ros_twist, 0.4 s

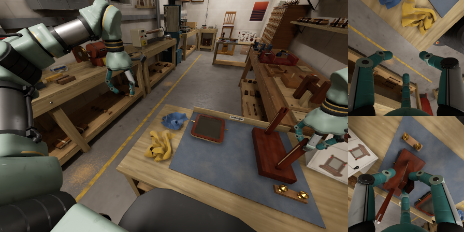R 524 -315 244, 0 -15 -99, -5 99 -15, 30, tips 0 -35 147, 16 6 143, -15 6 143. L 479 397 352, 0 0 -100, -34 -94 0, 67, tips 0 41 146, 36 -21 147, -36 -21 147. Base. Head 21 40. Camera 106 31 604, 71 28 -65, 36 -93 0

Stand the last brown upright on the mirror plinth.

right_twist: {linear: {x: -0.001, y: -0.001, z: -0.023}, angular: {x: 0.00, y: 0.00, z: 0.00}}
right_gripper: {position: 0.015}
right_thumb: {thumb_x: 0.000, thumb_y: 0.000, thumb_z: 0.000}
right_index: {index_x: 0.000, index_y: 0.000, index_z: 0.000}
right_middle: {middle_x: 0.000, middle_y: 0.000, middle_z: 0.000}
left_twist: {linear: {x: 0.000, y: 0.000, z: 0.000}, angular: {x: 0.00, y: 0.00, z: 0.00}}
left_gripper: {position: 0.067}
left_thumb: {thumb_x: 0.000, thumb_y: 0.000, thumb_z: 0.000}
left_index: {index_x: 0.000, index_y: 0.000, index_z: 0.000}
left_middle: {middle_x: 0.000, middle_y: 0.000, middle_z: 0.000}
cmd_vel: {linear: {x: 0.000, y: 0.000}, angular: {z: 0.000}}
head: {pan: 0.00, tilt: 0.00}
